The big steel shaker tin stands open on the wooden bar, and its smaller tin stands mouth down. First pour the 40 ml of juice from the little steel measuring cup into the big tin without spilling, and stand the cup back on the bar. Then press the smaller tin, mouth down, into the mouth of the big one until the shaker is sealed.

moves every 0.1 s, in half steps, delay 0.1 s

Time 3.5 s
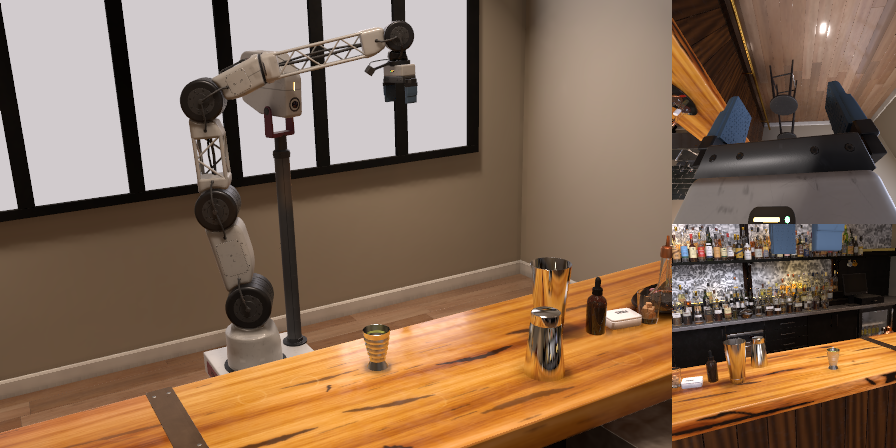C516 R545559799502600500445501583094e393549793

hold
R499504493500498500500
R497510480498496499500
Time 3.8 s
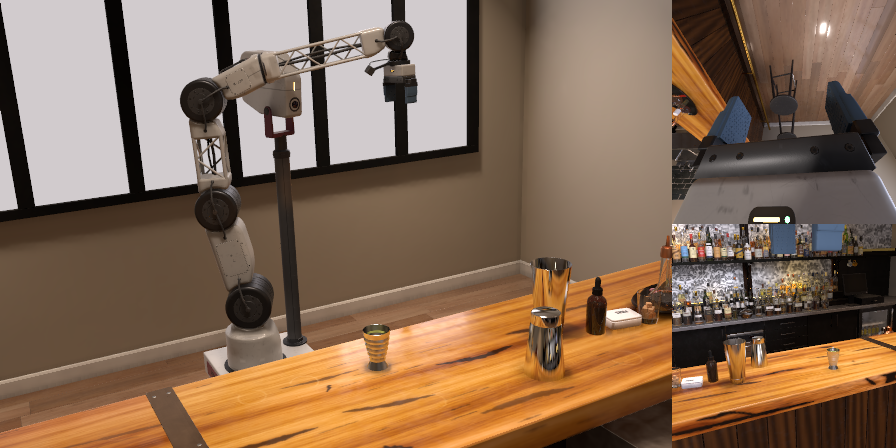C516 R545559798502600500444501583094e393549793

R492520456496490499500
R486532432493484497500
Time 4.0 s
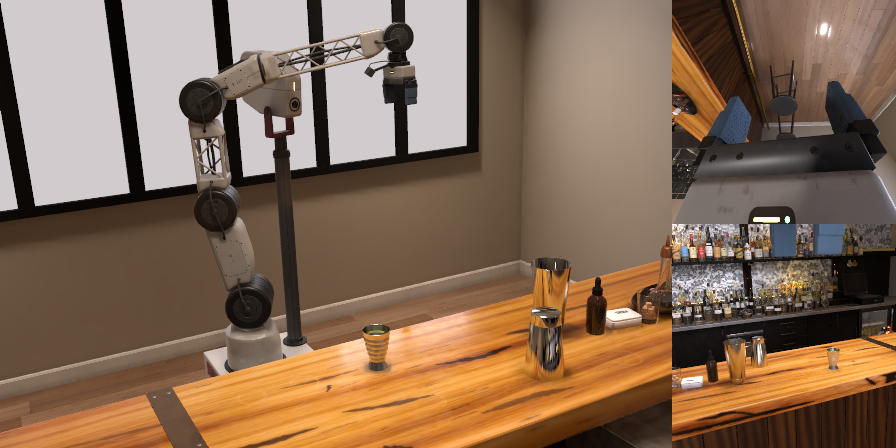C516 R545561794502600499441502581094e392549793

R483544409491478496500
R480550393489474496500
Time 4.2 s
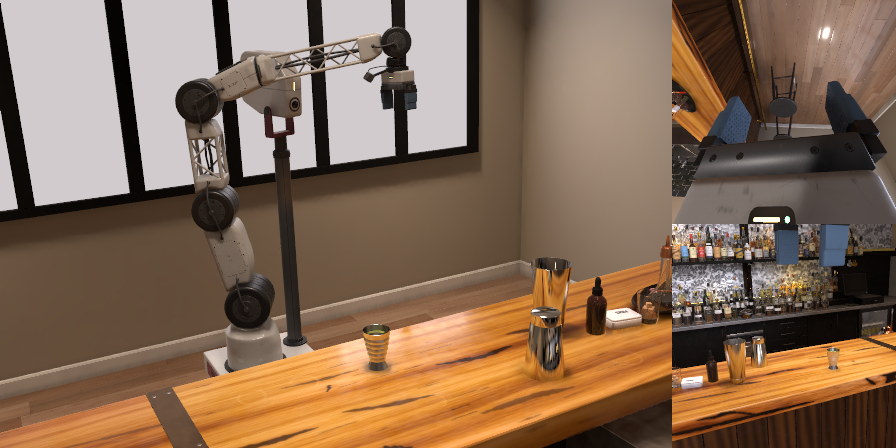C516 R543566785504600496435505576094e388550795

R479554386488472497500
R480556382486472497500
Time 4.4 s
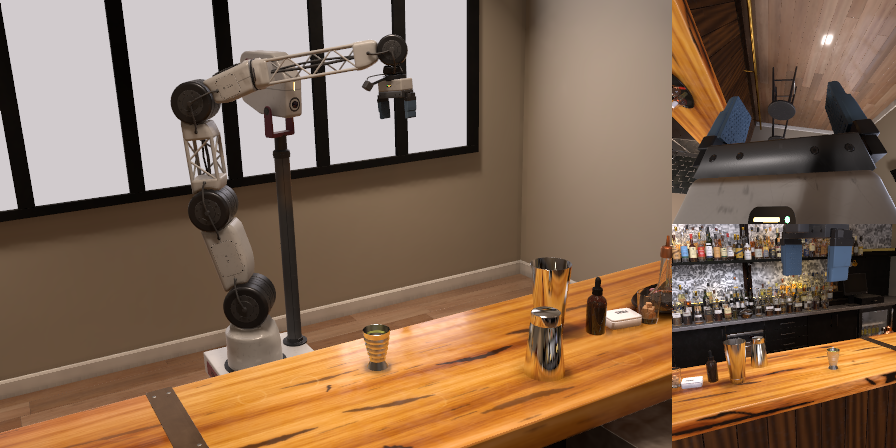C516 R540572772506600492428509569094e385550798

R479556382486474497500
R479554382486474499500
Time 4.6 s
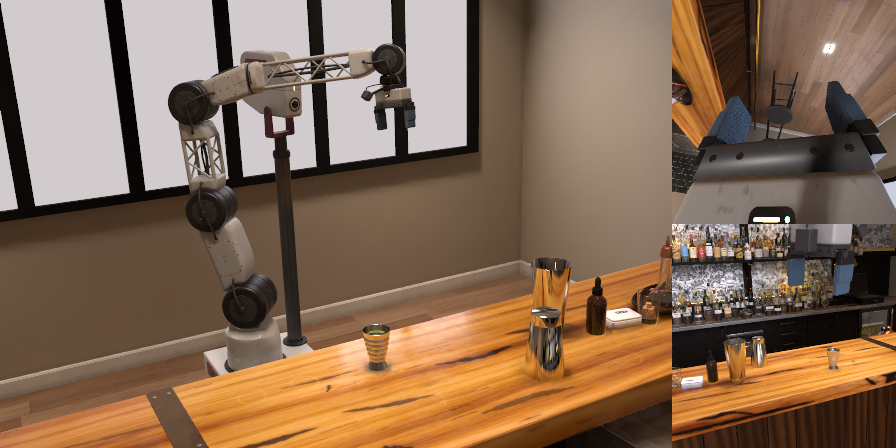C516 R538578760508599489422513561094e383551801

R478556383486472499500
R479556382485472500500
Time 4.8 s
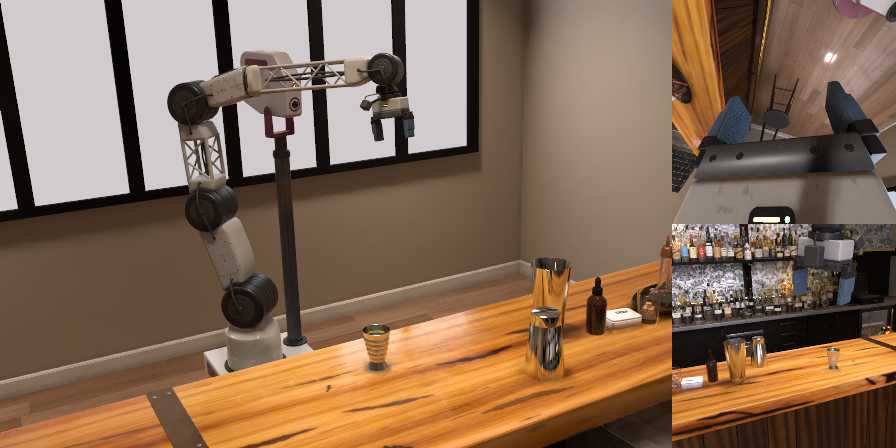C516 R536584747510598485416516552094e383551804

R479556382485472500500
R480556382485472500500
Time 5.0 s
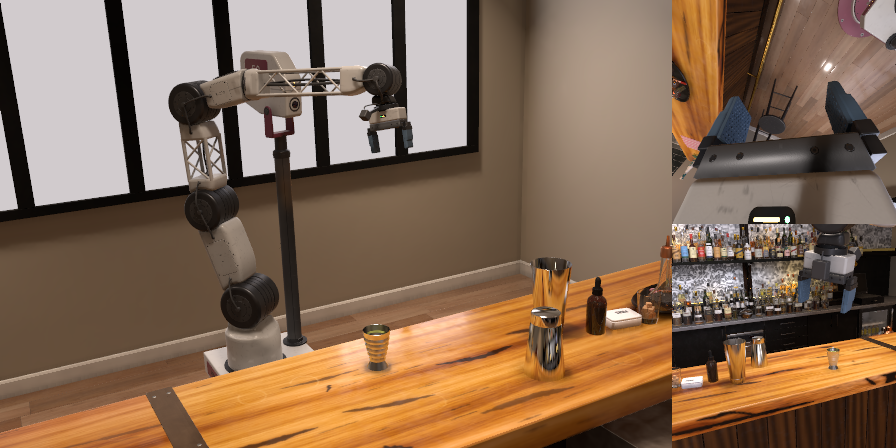C516 R533590735511598481411518542094e385552807

R480554382485474500500
R479556382484474502500
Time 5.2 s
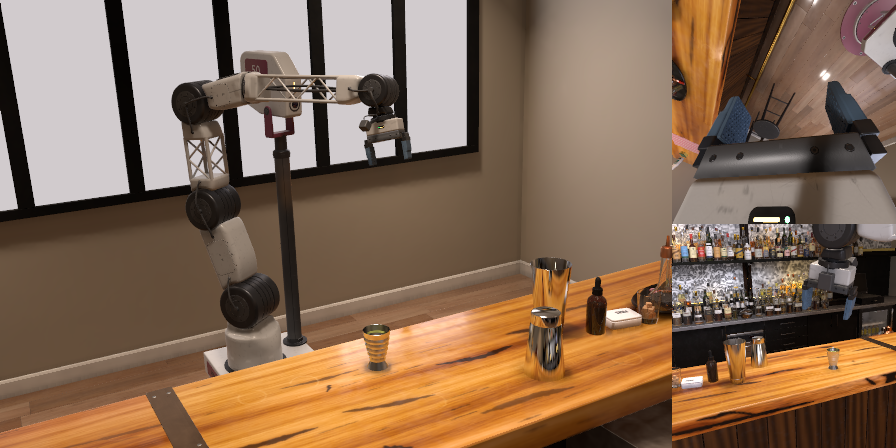C516 R531596722513597477407520532094e387552809

R479556382484474502500
R479556382484474502500
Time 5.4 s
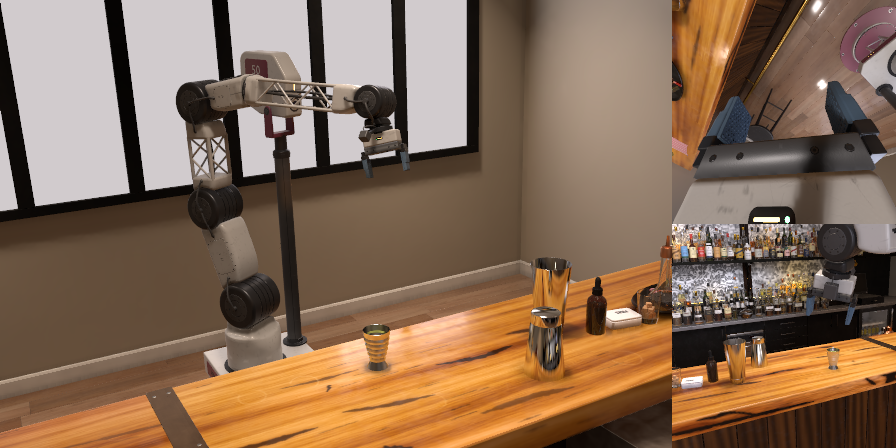C516 R528602709515595474405521521094e391551810

R479556382484474502500
R479556382483474504500
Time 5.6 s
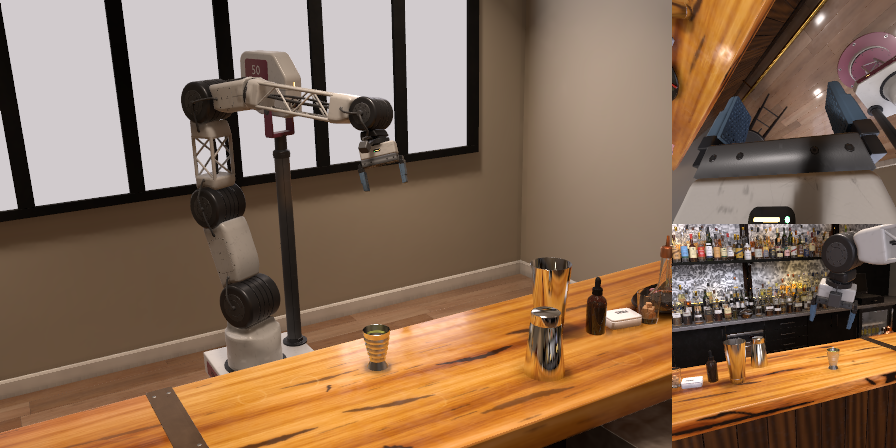C516 R526607697517594470403521511094e395551809

R480556382483474504500
R480554382483474504500
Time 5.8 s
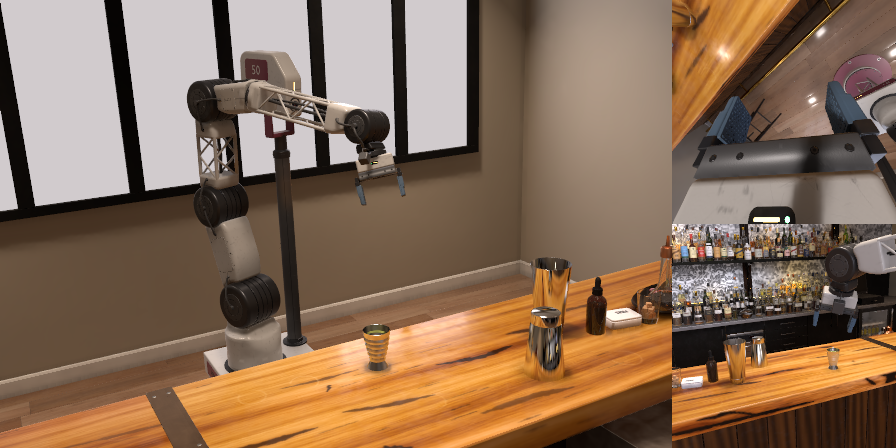C516 R524614684518592467402520500094e400551807

R479554382483474506500
R479556382483476506500
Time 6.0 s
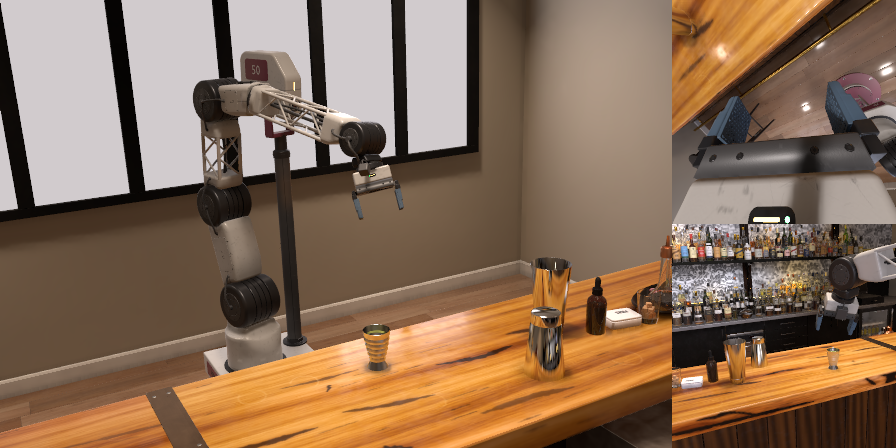C516 R521619672520591463402517489094e406550803

R480556382481476505500
R481556380481476505500
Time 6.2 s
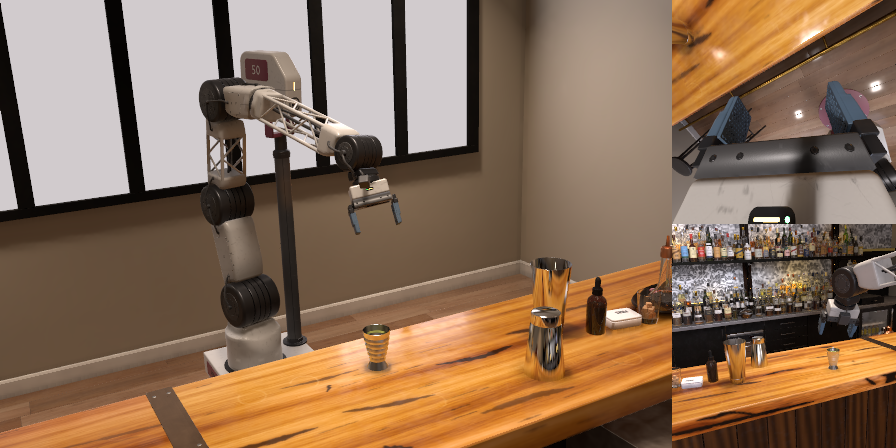C516 R519625659522589459403514479094e411550799

R479556382482476508500
R479556382482476508500
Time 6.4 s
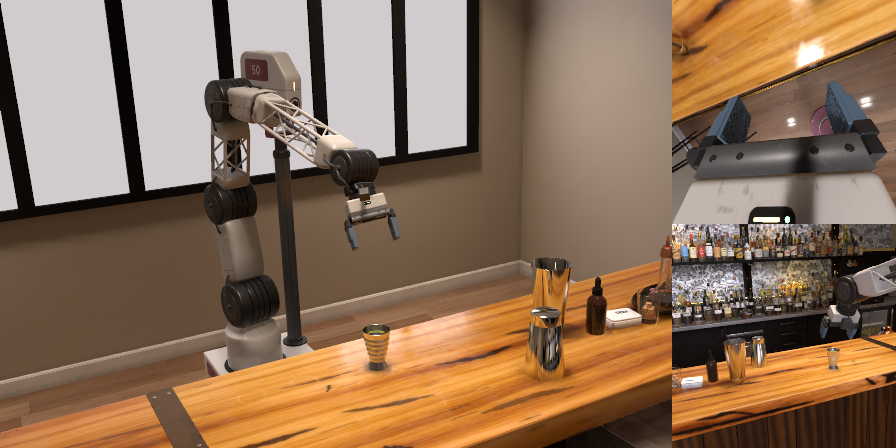C516 R516631647523587456405510470094e416551792

R480556382482476508500
R483558381482478508500
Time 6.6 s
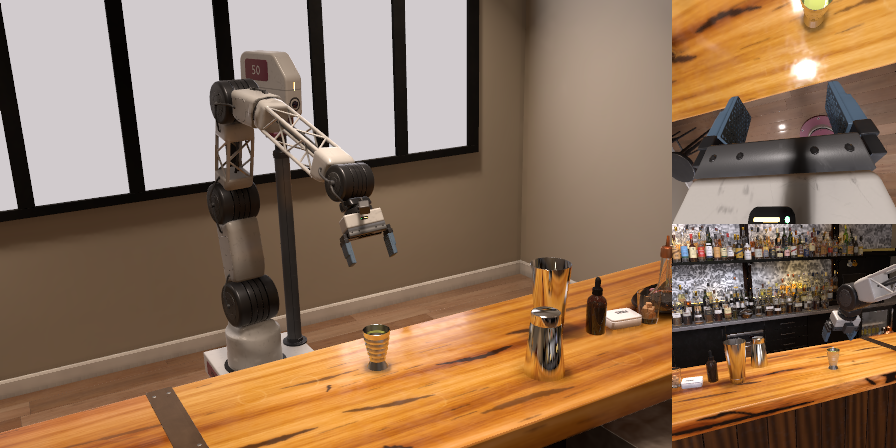C516 R514637634525584452408505461094e421551785

R485560386487484506500
R486556395
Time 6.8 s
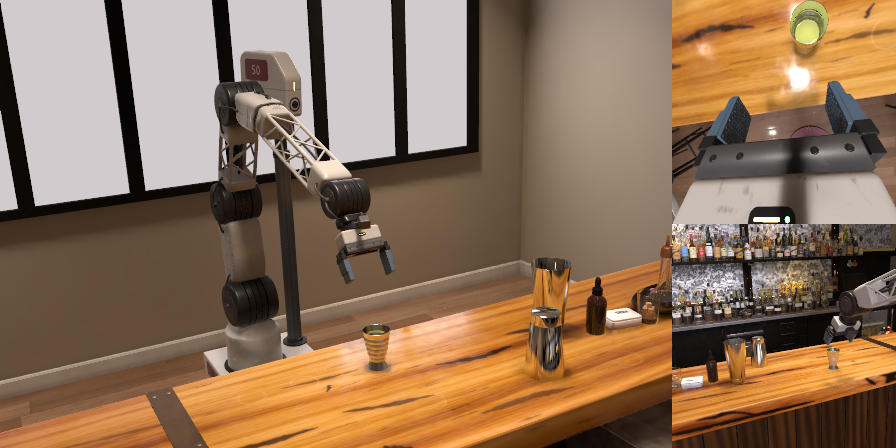C516 R512643622526583450411501455094e425552776

R491552415
R497544436497500501500
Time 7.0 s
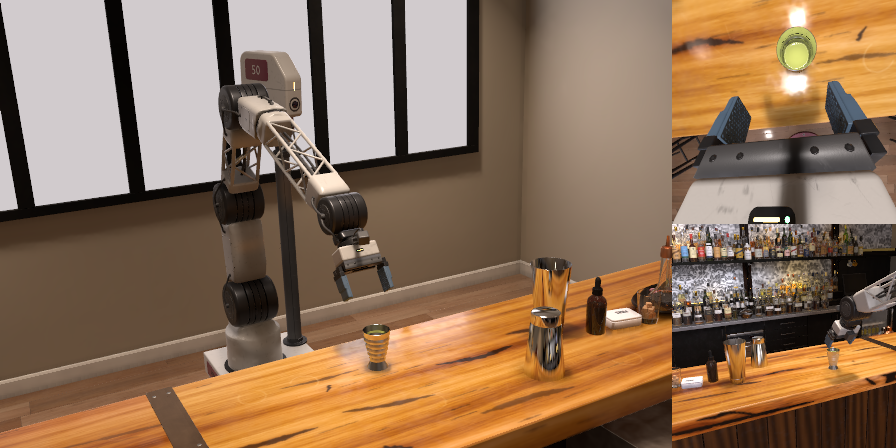C516 R511649613526582450411501454094e429554767

R501532460
R503522475
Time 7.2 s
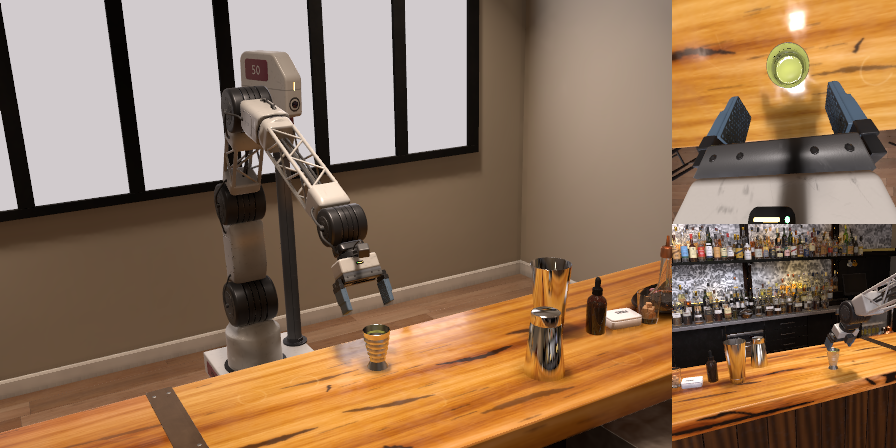C516 R511653608526582449411500454094e431555763

R505514487
hold
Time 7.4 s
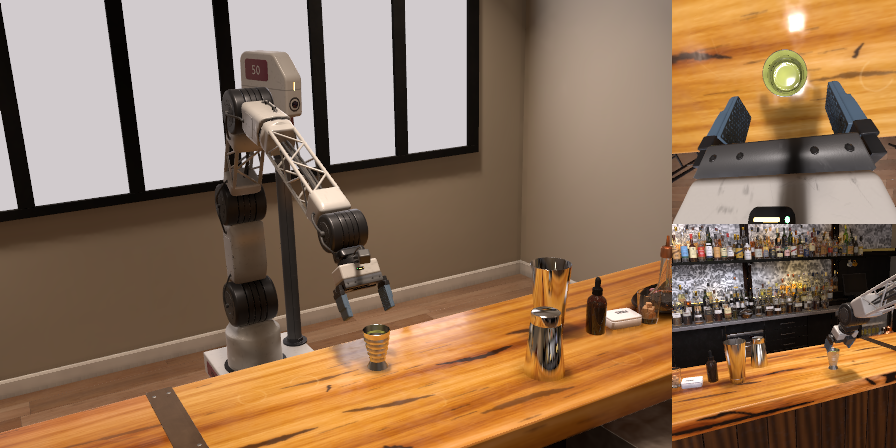C516 R511655606526582449411500454094e432556761

R501502498
hold
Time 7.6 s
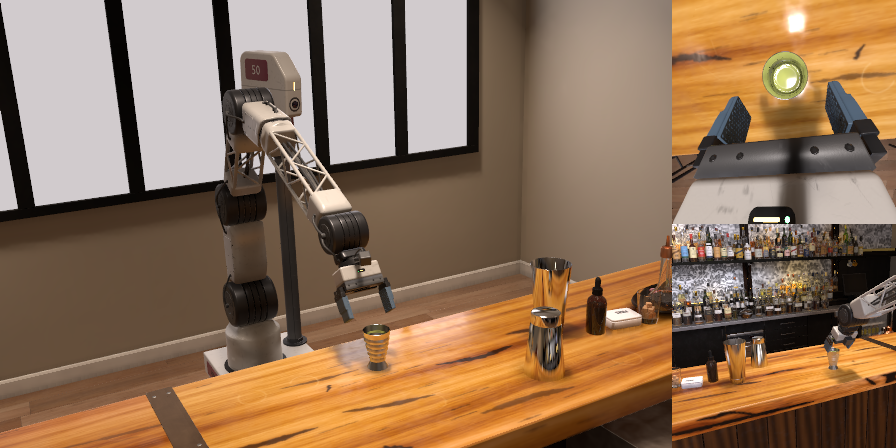C516 R511655606526582449411500454094e432556761

hold
R500502500
R503512493
R506524485
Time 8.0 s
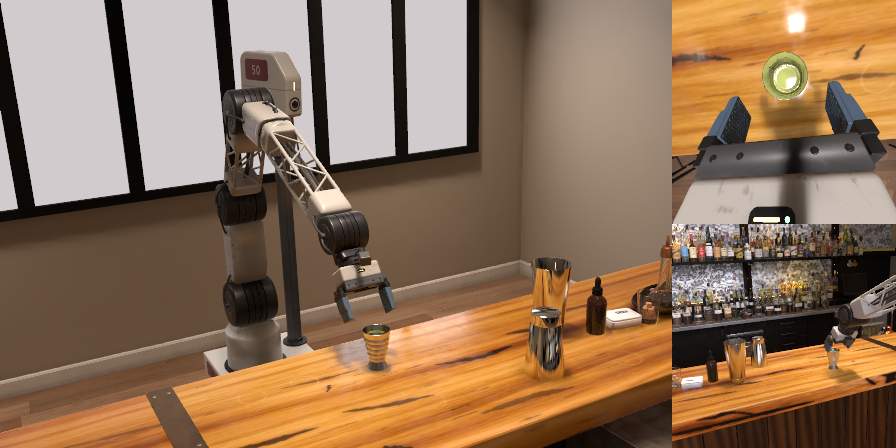C516 R511655606526582449411500454094e432556760

R510542474
R514554465
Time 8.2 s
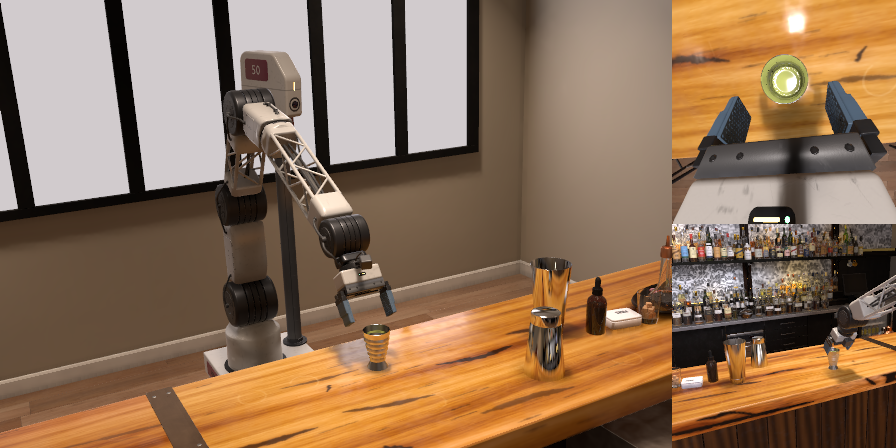C516 R512658604526582449411500454094e434557756

R515554467
R513542473
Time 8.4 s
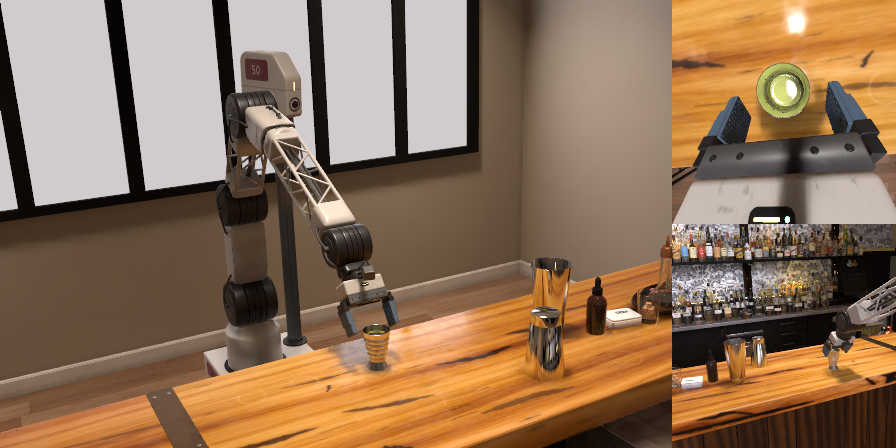C516 R514665600526582449411500454094e437559751

R509526482
R506516490
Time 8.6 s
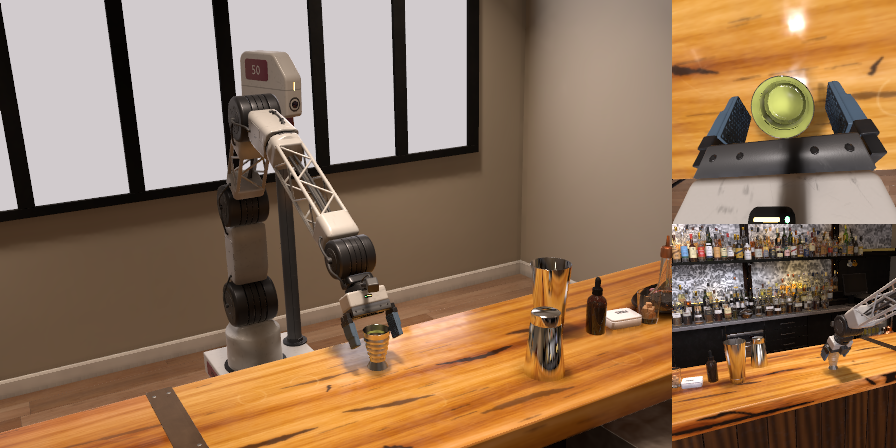C516 R515669597526582449411500454094e438560748

hold
hold
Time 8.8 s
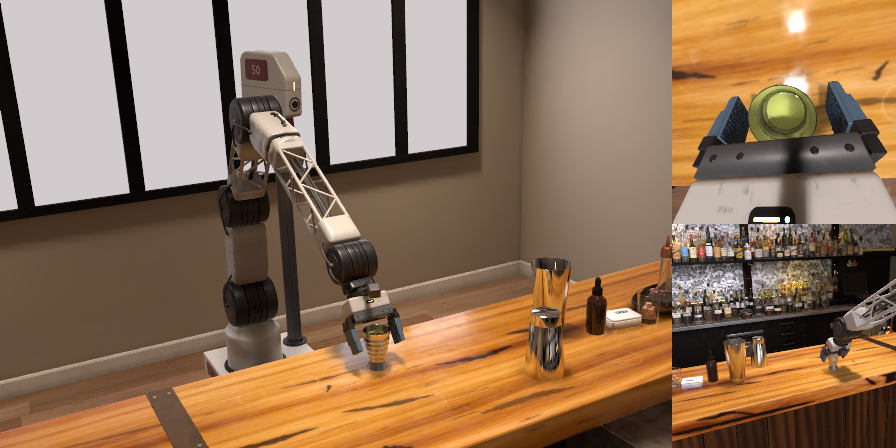C516 R516670596526582449411500454094e439561747

R500500500500500500460
R500500500500500500460
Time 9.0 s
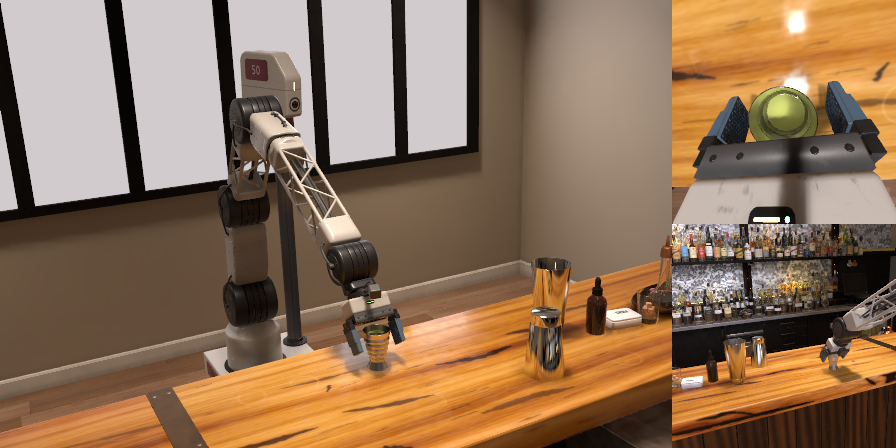C516 R516670596526582449411500454094e439561747

R500500500500500500460
hold
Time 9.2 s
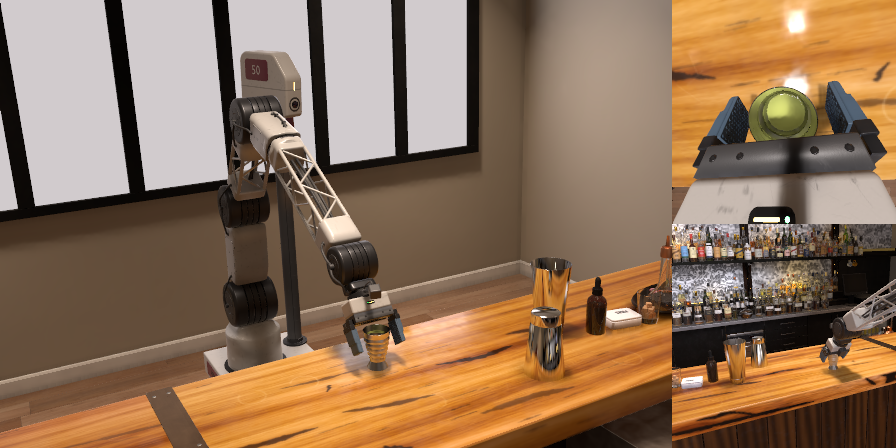C516 R516670596526582449411500454083e439561747

R500500500500500500460
R500500500500500500460
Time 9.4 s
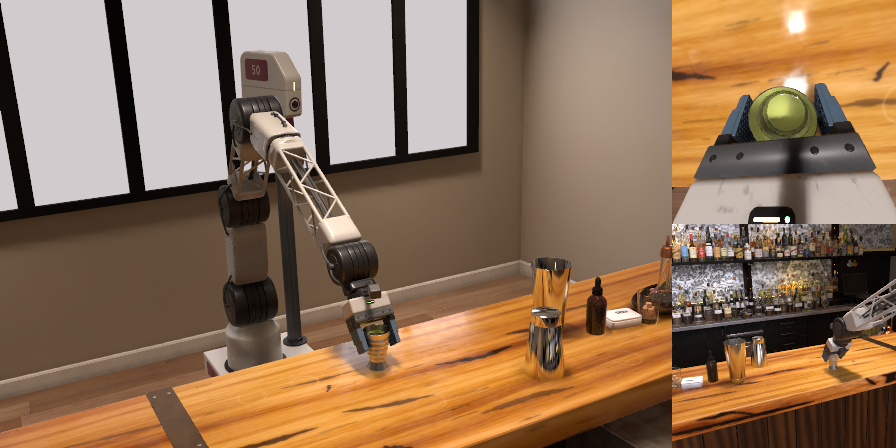C516 R516670596526582449411500454059e439561747

R500500500500500500490
R500500500500500500490
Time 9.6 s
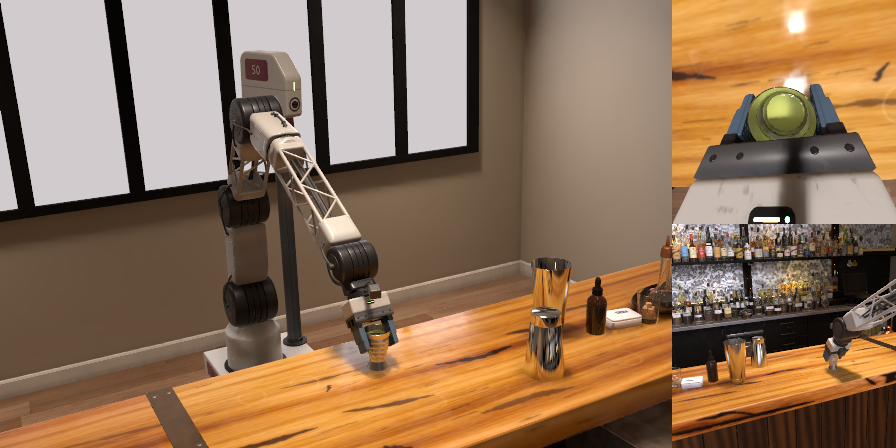C516 R516670596526582449411500454058e439561747

R500500500500500500490
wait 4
R500490500
R504478501
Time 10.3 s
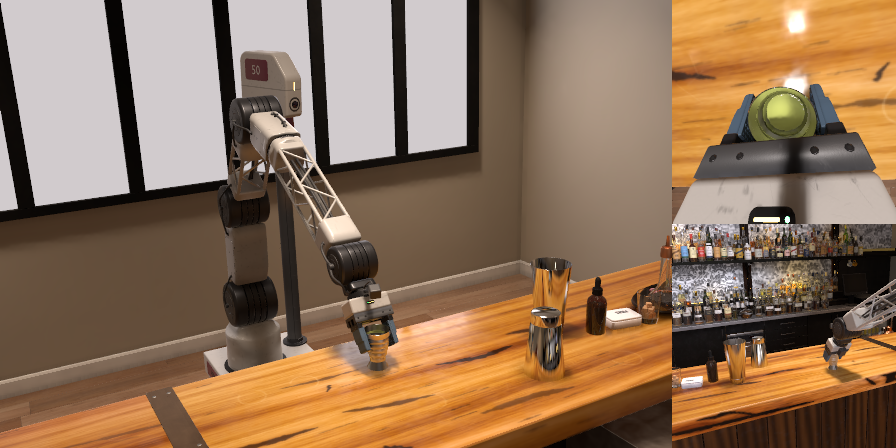C516 R516669596526582449411500454058e438561747

R520464508
R541454516
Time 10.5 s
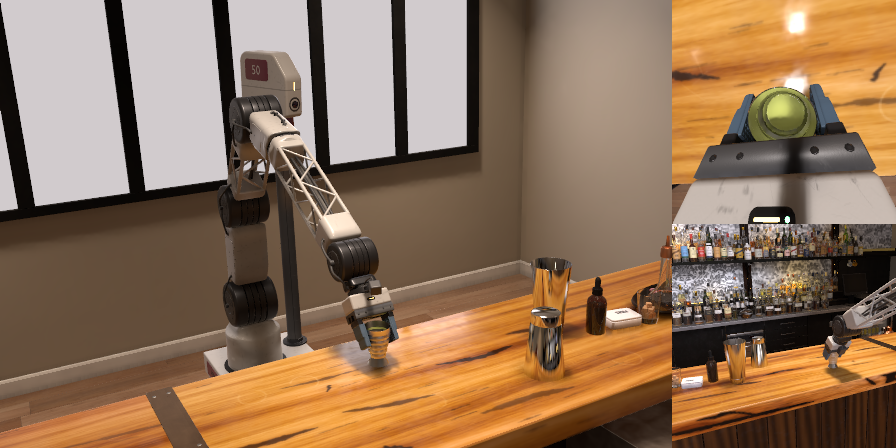C516 R517666597526582449411500454058e438560749

R565450522500498500500
R581454528500492500500
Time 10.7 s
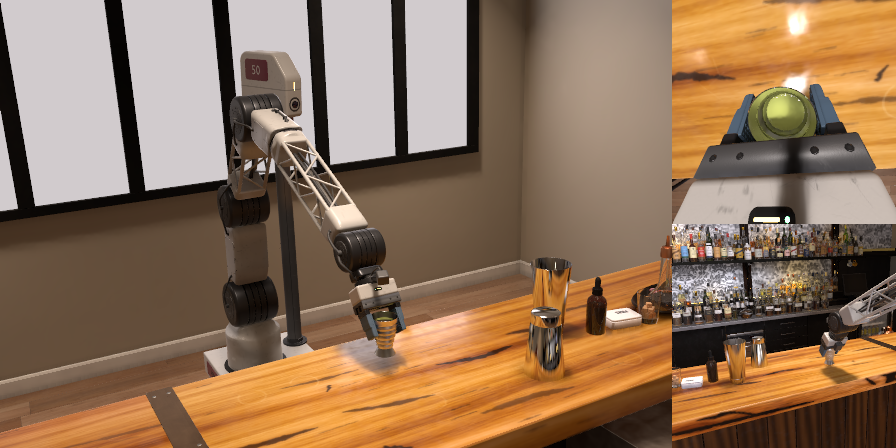C516 R524660599526582449411500454058e439559750

R591462530500486500500
R598462531500480500500
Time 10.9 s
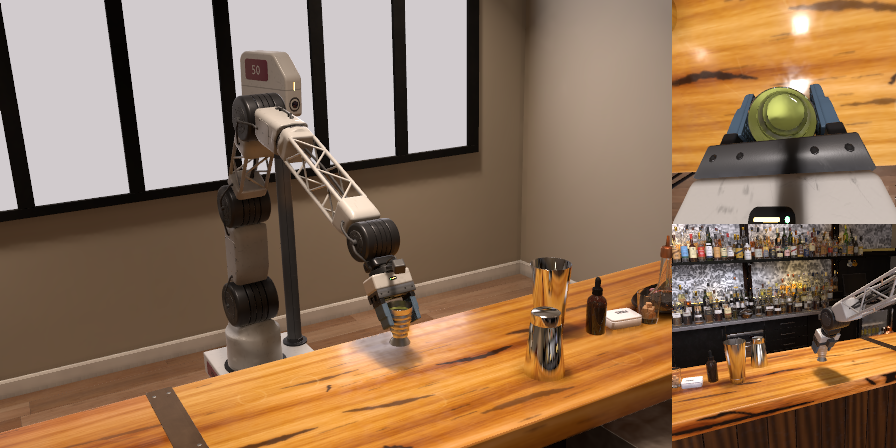C516 R534656602529582450414500450058e442559751

R594464529502474505500
R588464527502470512500
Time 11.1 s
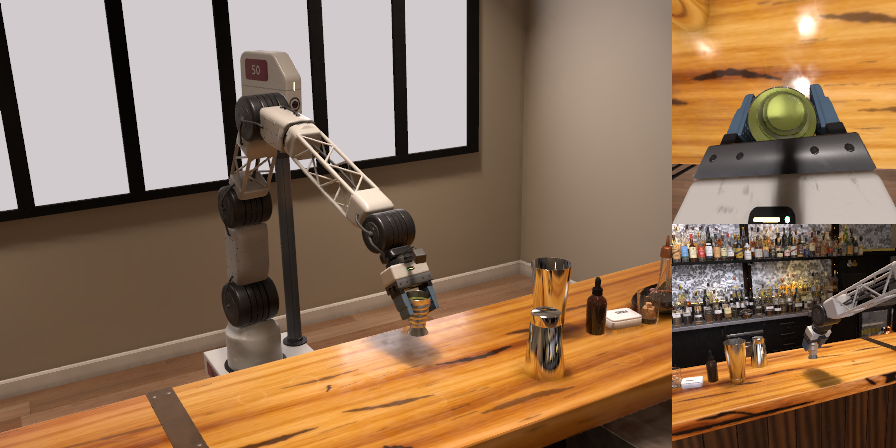C516 R544652606532583454419498442058e444560751

R583466525500468517500
R579464523499468519500
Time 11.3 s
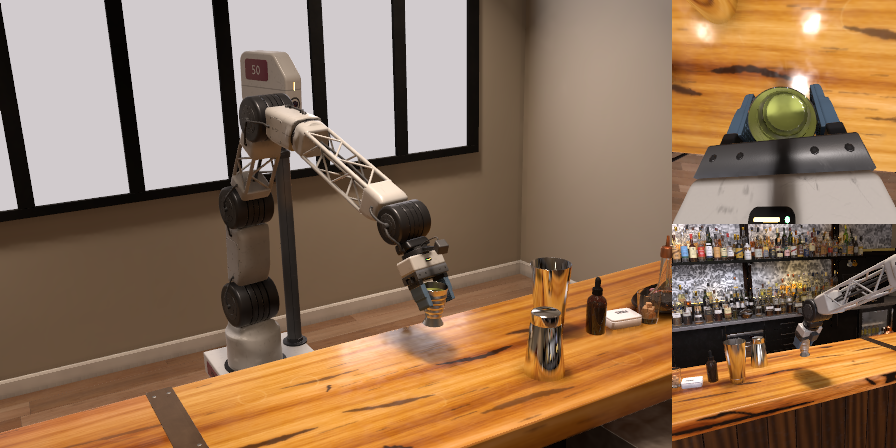C516 R553648608531585457426493433058e448560749

R576466520498470521500
R576468520498470521500
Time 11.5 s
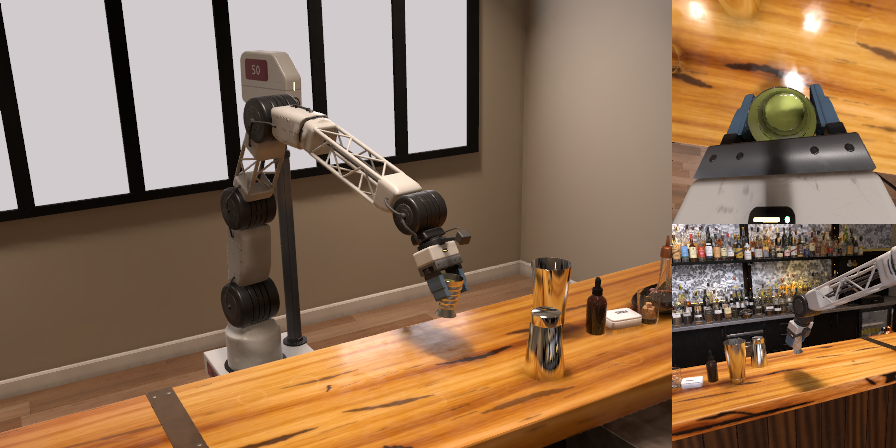C516 R561645610529587460435488425058e452561748

R578468520496470520500
R580464521494468519500
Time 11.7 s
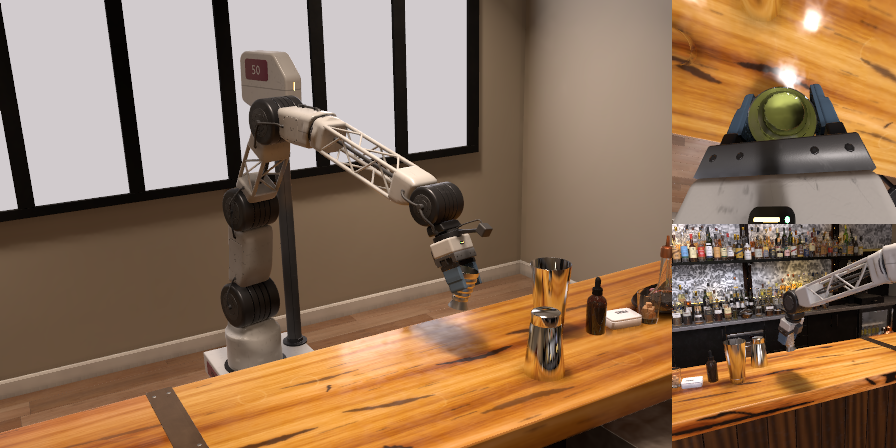C516 R570641613527589463445482418058e456562746

R584466521494470521500
R588464522492472520500
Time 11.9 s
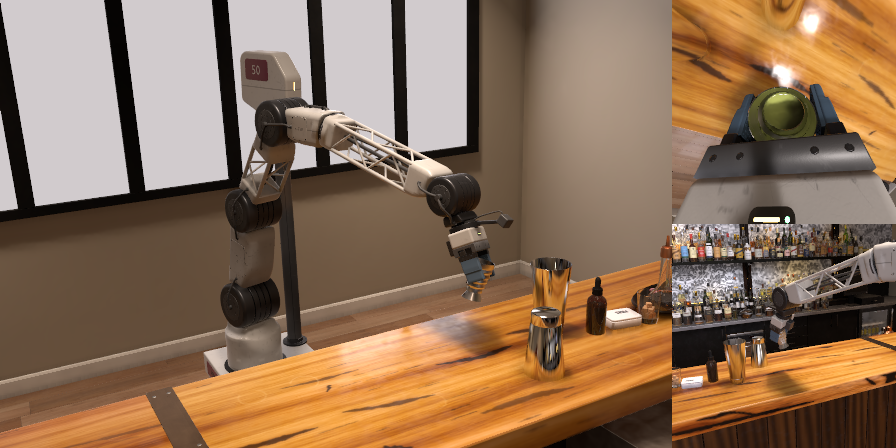C516 R579637615524590464457476413058e461564745

R594468525489474522500
R593472526489478522500
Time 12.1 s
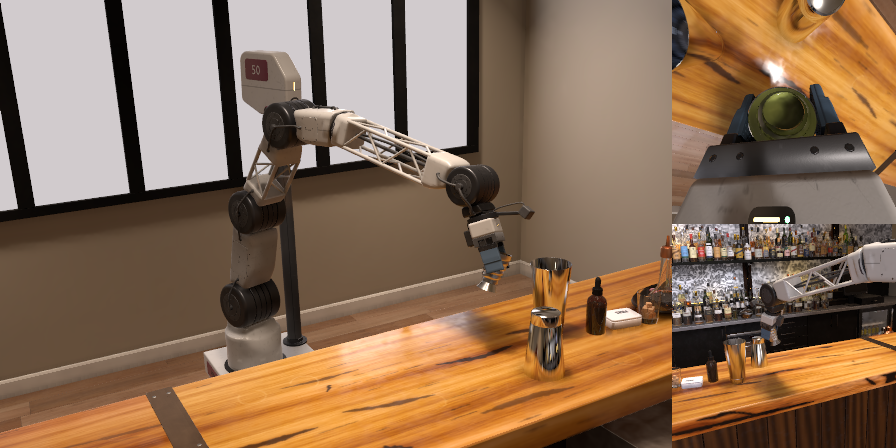C516 R589634617520590463468470410058e467566743

R583480525491486518500
R567488520492492514500
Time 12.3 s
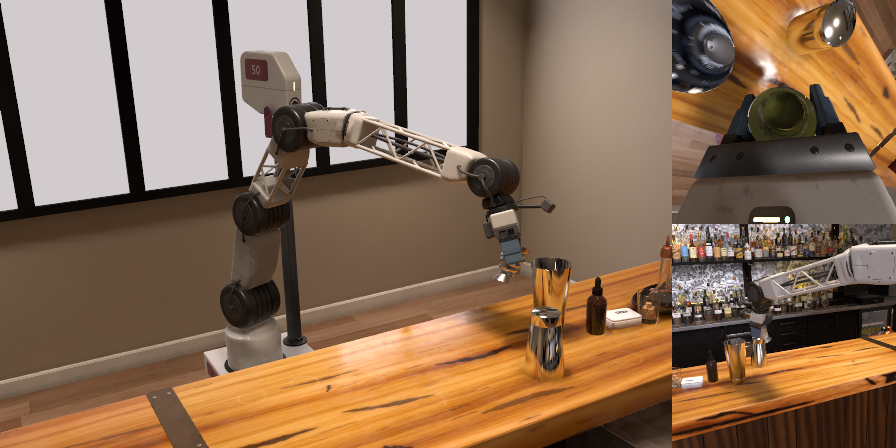C516 R598631620516590460476465410058e473568742

R548498515494496510500
R529498509
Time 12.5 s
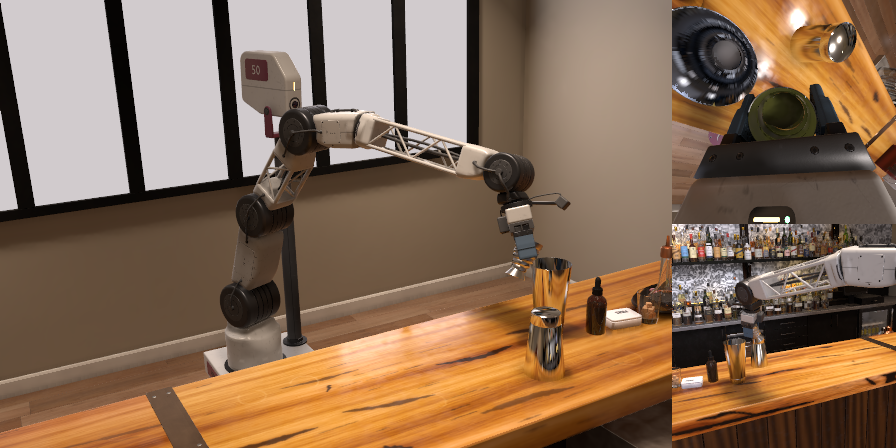C516 R603631622513590459479462410058e477570742

R513500505497500501500
hold
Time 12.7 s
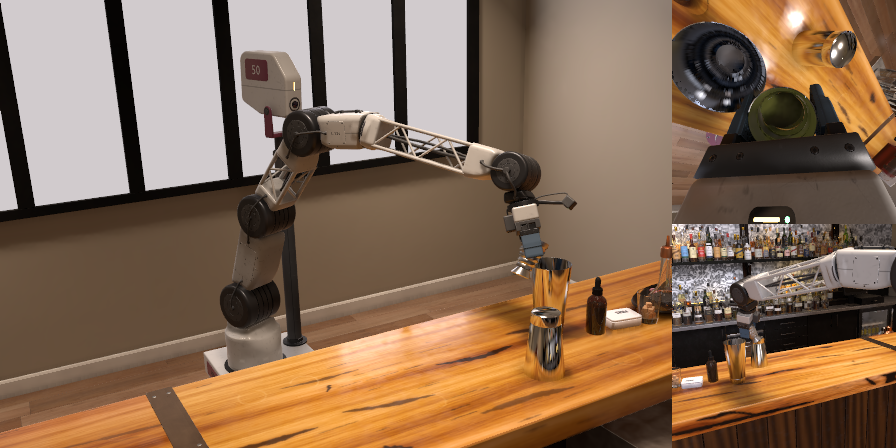C516 R605631622512590458479461410058e478570742

hold
hold
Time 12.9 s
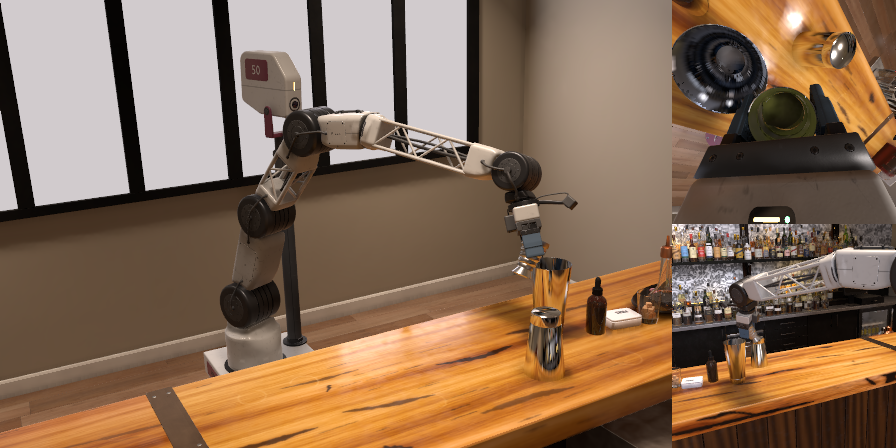C516 R605631622512590458479461411058e478570742

R500500500
hold
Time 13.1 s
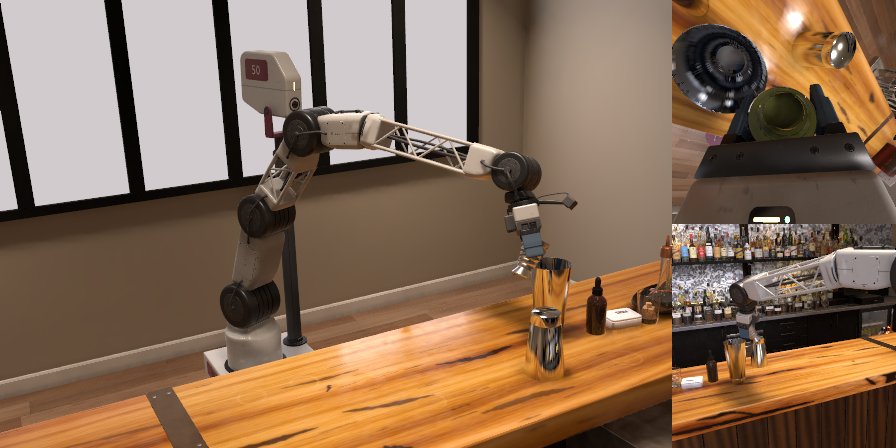C516 R605631622512590458479461411058e478570742

hold
hold
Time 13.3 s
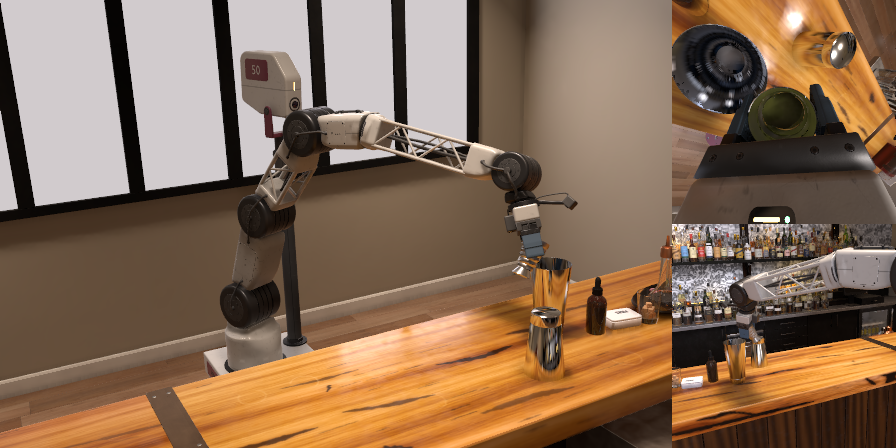C516 R605631622512590458479461411058e478570742

hold
R500498500
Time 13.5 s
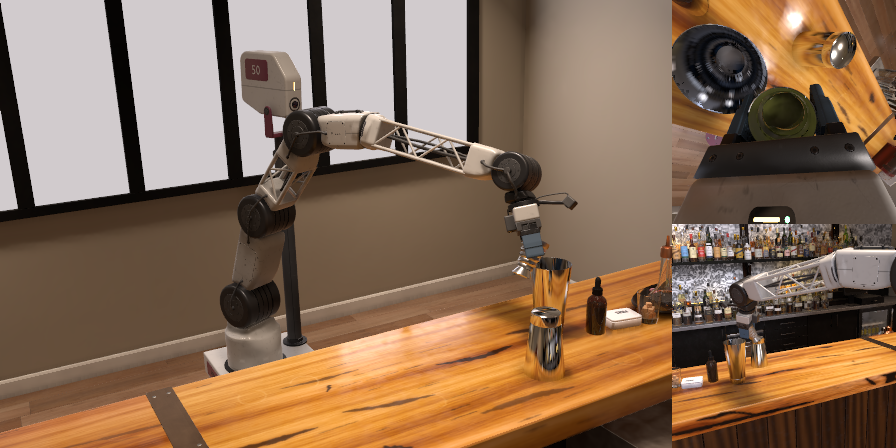C516 R605631622512590458479461411058e478570742

hold
hold
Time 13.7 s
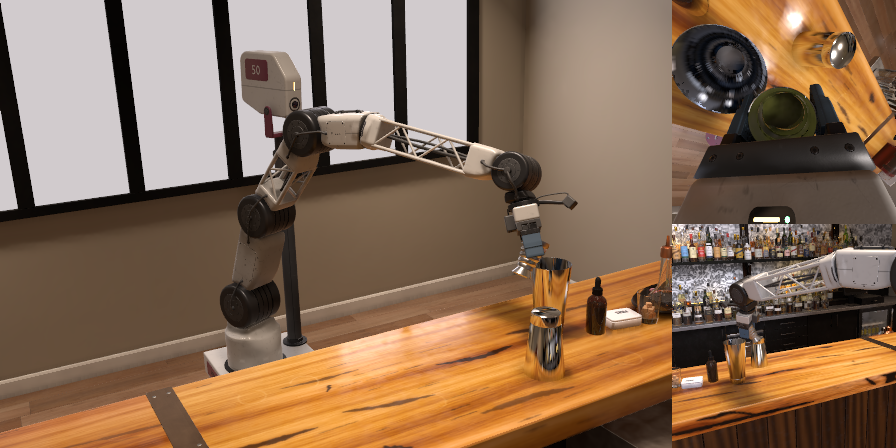C516 R605631622512590458479461411058e478570742

R500498500497500507500
R500496500491500516500
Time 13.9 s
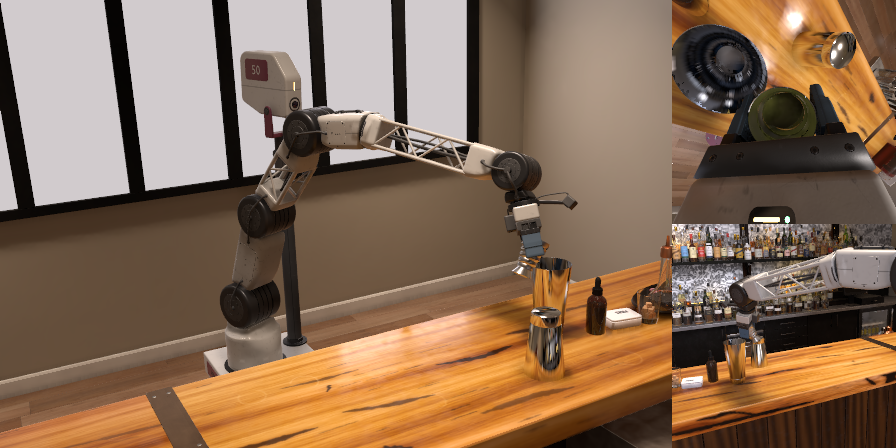C516 R605631622511590457480459411058e479571742

R500494500486500525500
R500492500482500529500
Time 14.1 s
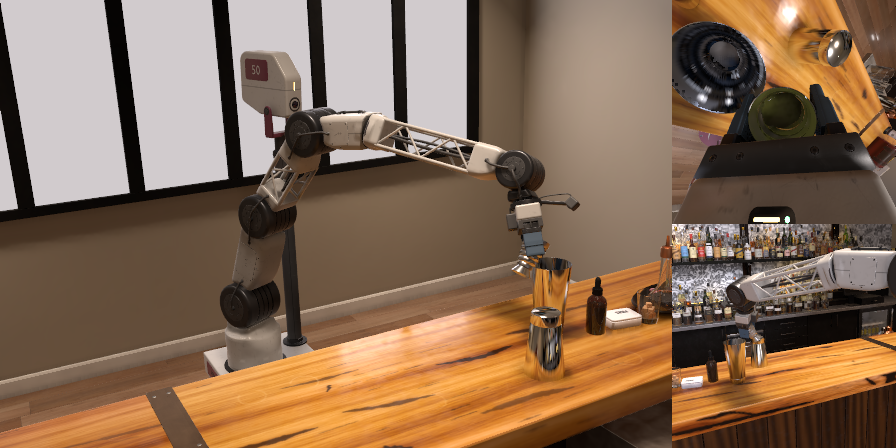C516 R605630622503588453483454413058e481571742

R502492501480500533500
R502492501480500533500
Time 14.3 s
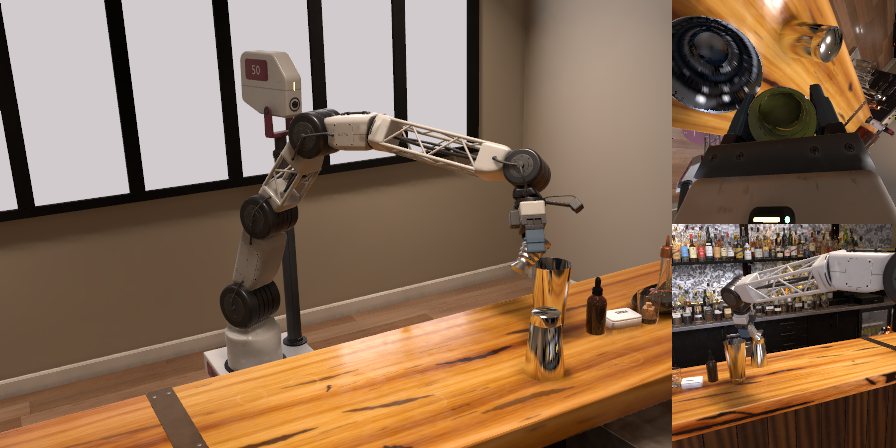C516 R605629622493584446490446416058e484573742

R503490503480500533500
R505490504480500533500
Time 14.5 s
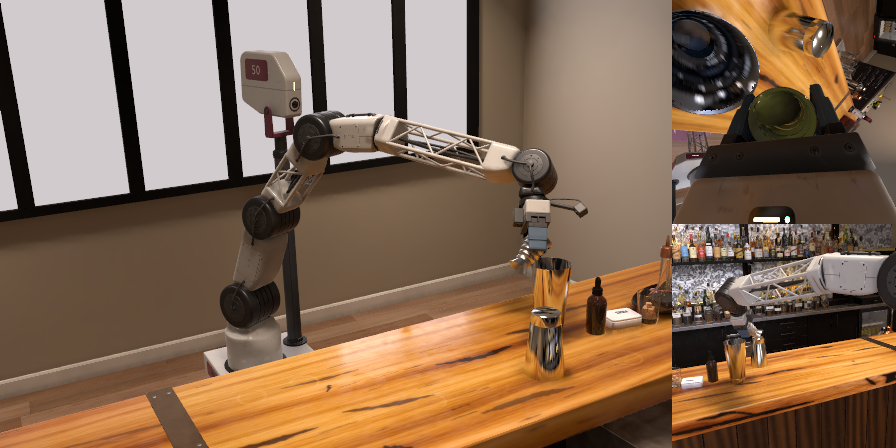C516 R605628622483579441497439421058e487574742

R504492501480500533500
R504492501480500533500
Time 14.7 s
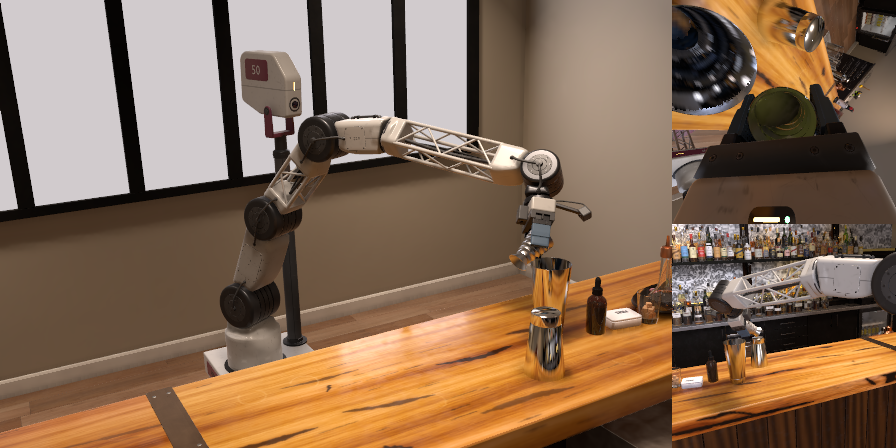C516 R606628622474572435505434425058e490576742

R505490504480500533500
R507492505480502535500
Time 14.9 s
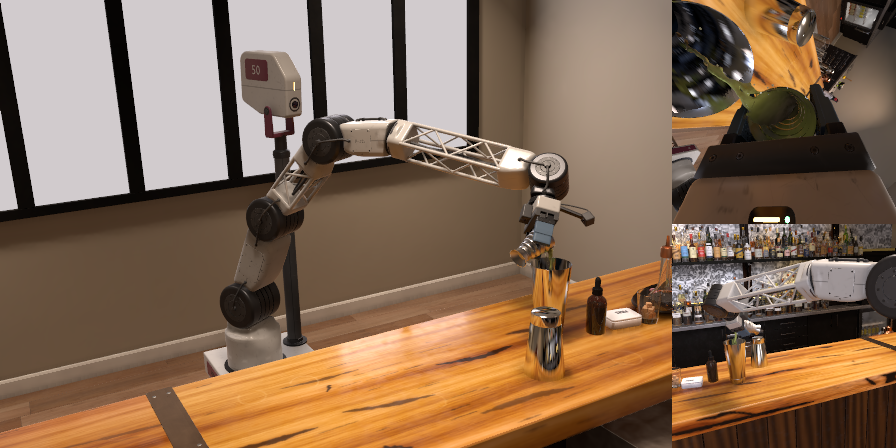C516 R606626623465563430513430430058e493577742

R507492503480500535500
R509492504480500533500
